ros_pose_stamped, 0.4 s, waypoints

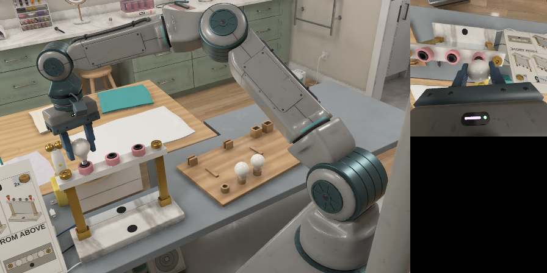R 599 257 286, 0 0 -100, 7 100 0, 43. Camera -158 560 759, 62 -59 -51, -71 -70 -5
pose: {position: {x: 0.5988, y: 0.2566, z: 0.2861}, orientation: {x: -0.037, y: -0.999, z: -0.001, w: 0.001}}
gripper: {position: 0.0434}

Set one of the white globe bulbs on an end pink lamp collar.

pose: {position: {x: 0.5989, y: 0.2568, z: 0.2804}, orientation: {x: -0.037, y: -0.999, z: -0.001, w: 0.001}}
gripper: {position: 0.0399}
